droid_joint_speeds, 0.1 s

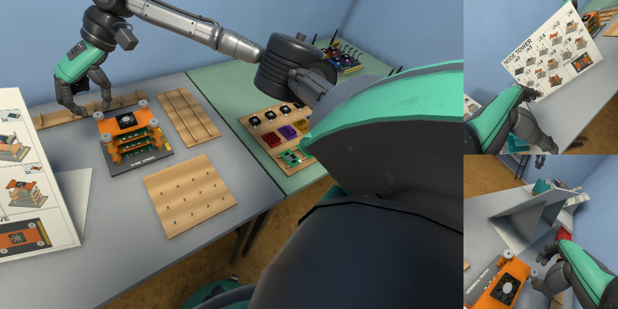R joints 78 40 -64 75 101 -74 -51, 581 -142 138, 0 2 -100, 20 98 2, 30, tips 15 24 124, 23 69 125, 6 69 125, -10 40 66, -22 39 59. L joints 59 116 -50 126 115 -48 -17, 383 372 213, 0 0 -100, -88 48 0, 96, tips 15 12 123, 21 -106 124, 4 -106 125, -13 -107 122, -28 -104 102. Torso joints 238. Base. Head -46 46. Camera 112 -58 483, 38 -50 -78, -71 -70 9

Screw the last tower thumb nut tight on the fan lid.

[-0.05, -0.02, 0.00, -0.06, -0.01, 0.03, -0.06, 0.68, 0.000, 0.000, 0.000, 0.000, 0.000, 0.000, 0.000, 0.000, 0.000, 0.000, 0.000, 0.000, 0.000, 0.000, 0.000, 0.00, 0.00, 0.00, 0.00, 0.00, 0.00, 0.00, 0.00, 0.000, 0.000, 0.000, 0.000, 0.000, 0.000, 0.000, 0.000, 0.000, 0.000, 0.000, 0.000, 0.000, 0.000, 0.000, 0.000, 0.000, 0.000, 0.00, 0.00, 0.00]
